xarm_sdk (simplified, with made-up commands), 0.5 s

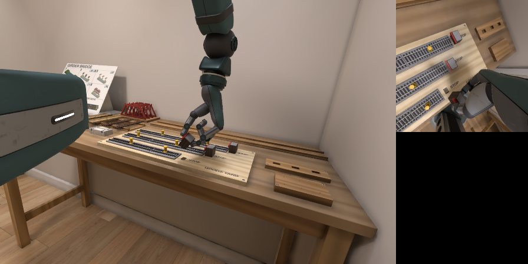R 288 369 82, -68 -1 -73, 72 -23 -66, 10, tips 15 30 125, 15 66 126, 6 45 63. Base. Camera 280 -81 226, 6 96 -27, 100 -4 8
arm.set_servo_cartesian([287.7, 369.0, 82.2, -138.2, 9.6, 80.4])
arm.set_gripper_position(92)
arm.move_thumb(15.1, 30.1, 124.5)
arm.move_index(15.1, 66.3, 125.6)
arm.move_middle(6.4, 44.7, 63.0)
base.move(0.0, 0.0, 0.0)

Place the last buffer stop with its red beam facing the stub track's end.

arm.set_servo_cartesian([283.7, 367.6, 66.4, -138.0, 10.3, 79.3])
arm.set_gripper_position(0)
arm.move_thumb(16.0, 37.6, 122.3)
arm.move_index(16.2, 57.7, 123.6)
arm.move_middle(6.4, 44.8, 63.0)
base.move(0.1, 0.0, 0.0)
